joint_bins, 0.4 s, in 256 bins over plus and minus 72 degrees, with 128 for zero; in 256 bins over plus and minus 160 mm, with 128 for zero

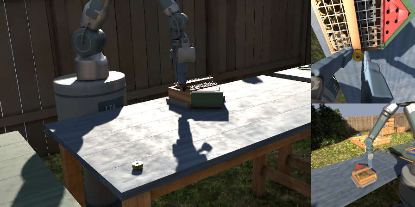R joints -26 22 124 -5 32 158, 427 184 874, 5 -3 -100, 80 -60 6, 27. Torso joints 126. Base. Camera 1367 -916 1191, -68 68 -28, 71 70 -5

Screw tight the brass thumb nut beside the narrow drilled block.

128 128 128 129 127 112 112 128 128 128 128
